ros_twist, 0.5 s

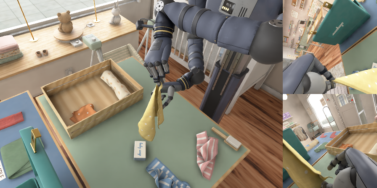R 452 -29 971, 84 36 -41, 42 -90 9, 17, tips 15 24 124, 15 69 126, 6 43 74, -10 40 66, -21 39 60. L 508 14 1167, -5 41 -91, -96 -27 -7, 0, tips 13 -40 125, 17 -52 126, 6 -45 63, -10 -43 56, -22 -41 51. Base. Camera 872 329 1604, -46 -51 -72, -76 65 3

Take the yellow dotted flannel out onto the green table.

right_twist: {linear: {x: 0.000, y: 0.000, z: 0.000}, angular: {x: 0.00, y: 0.00, z: 0.00}}
right_gripper: {position: 0.007}
right_thumb: {thumb_x: 0.000, thumb_y: 0.014, thumb_z: 0.000}
right_index: {index_x: 0.000, index_y: -0.016, index_z: -0.001}
right_middle: {middle_x: 0.000, middle_y: 0.000, middle_z: 0.000}
right_ring: {ring_x: 0.000, ring_y: 0.000, ring_z: 0.000}
right_little: {little_x: 0.000, little_y: 0.000, little_z: 0.000}
left_twist: {linear: {x: 0.000, y: 0.000, z: 0.000}, angular: {x: 0.00, y: 0.00, z: 0.00}}
left_gripper: {position: 0.000}
left_thumb: {thumb_x: 0.000, thumb_y: 0.000, thumb_z: 0.000}
left_index: {index_x: 0.000, index_y: 0.000, index_z: 0.000}
left_middle: {middle_x: 0.000, middle_y: 0.000, middle_z: 0.000}
left_ring: {ring_x: 0.000, ring_y: 0.000, ring_z: 0.000}
left_little: {little_x: 0.000, little_y: 0.000, little_z: 0.000}
cmd_vel: {linear: {x: 0.000, y: 0.000}, angular: {z: 0.000}}
